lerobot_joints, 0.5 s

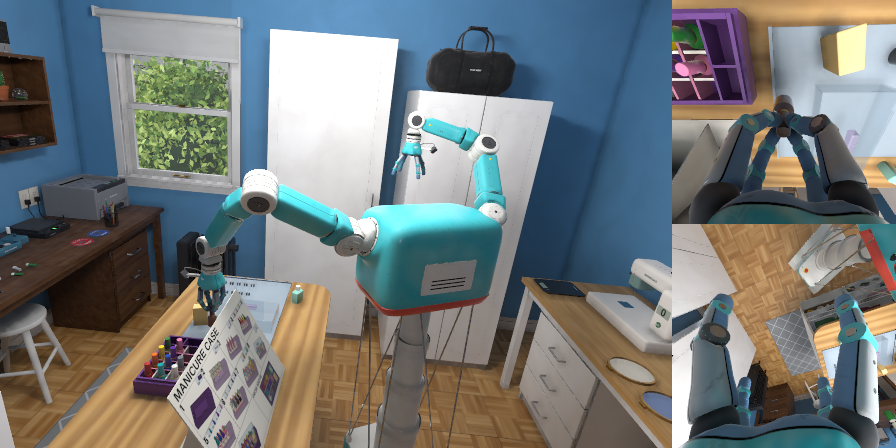R joints 131 53 -87 83 -48 104 151, 395 -141 523, 0 0 -100, 0 100 0, 126, tips 0 -73 123, 72 0 123, 0 72 123, -72 0 123. L joints 22 124 -77 103 -54 40 -9, 171 674 130, -1 1 -100, 94 33 -1, 11, tips 0 11 124, 12 0 123, 0 -13 124, -12 0 123. Torso joints 564. Base. Camera -978 747 824, 87 -37 -33, -36 -93 8
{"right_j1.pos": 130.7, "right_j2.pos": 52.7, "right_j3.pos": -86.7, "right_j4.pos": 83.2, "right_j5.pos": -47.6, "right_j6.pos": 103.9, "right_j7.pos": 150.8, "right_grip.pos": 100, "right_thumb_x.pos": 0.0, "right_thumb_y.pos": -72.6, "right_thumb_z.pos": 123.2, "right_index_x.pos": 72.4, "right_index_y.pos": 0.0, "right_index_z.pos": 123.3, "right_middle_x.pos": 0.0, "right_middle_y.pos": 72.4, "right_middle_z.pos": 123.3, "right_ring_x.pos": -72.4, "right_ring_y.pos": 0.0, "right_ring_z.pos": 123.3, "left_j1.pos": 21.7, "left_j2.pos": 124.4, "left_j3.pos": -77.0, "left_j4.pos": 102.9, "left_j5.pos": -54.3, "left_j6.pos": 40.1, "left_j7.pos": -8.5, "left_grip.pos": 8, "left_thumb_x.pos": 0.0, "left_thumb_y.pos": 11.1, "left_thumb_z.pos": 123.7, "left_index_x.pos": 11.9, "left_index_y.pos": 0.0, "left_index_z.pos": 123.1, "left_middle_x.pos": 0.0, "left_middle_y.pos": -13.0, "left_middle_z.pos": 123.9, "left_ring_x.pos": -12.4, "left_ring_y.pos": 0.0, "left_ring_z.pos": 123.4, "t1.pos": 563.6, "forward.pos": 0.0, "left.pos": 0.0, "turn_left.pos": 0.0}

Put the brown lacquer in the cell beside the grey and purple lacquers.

{"right_j1.pos": 130.6, "right_j2.pos": 52.7, "right_j3.pos": -86.7, "right_j4.pos": 83.3, "right_j5.pos": -47.6, "right_j6.pos": 103.9, "right_j7.pos": 150.9, "right_grip.pos": 100, "right_thumb_x.pos": 0.0, "right_thumb_y.pos": -72.5, "right_thumb_z.pos": 123.2, "right_index_x.pos": 72.3, "right_index_y.pos": 0.0, "right_index_z.pos": 123.3, "right_middle_x.pos": 0.0, "right_middle_y.pos": 72.3, "right_middle_z.pos": 123.3, "right_ring_x.pos": -72.3, "right_ring_y.pos": 0.0, "right_ring_z.pos": 123.3, "left_j1.pos": 31.0, "left_j2.pos": 128.8, "left_j3.pos": -99.1, "left_j4.pos": 93.8, "left_j5.pos": -36.3, "left_j6.pos": 40.8, "left_j7.pos": -37.9, "left_grip.pos": 0, "left_thumb_x.pos": 0.0, "left_thumb_y.pos": 0.1, "left_thumb_z.pos": 117.7, "left_index_x.pos": -2.2, "left_index_y.pos": 0.0, "left_index_z.pos": 115.1, "left_middle_x.pos": 0.0, "left_middle_y.pos": 4.1, "left_middle_z.pos": 114.9, "left_ring_x.pos": 3.7, "left_ring_y.pos": 0.0, "left_ring_z.pos": 114.3, "t1.pos": 563.9, "forward.pos": 0.1, "left.pos": 0.1, "turn_left.pos": 0.0}
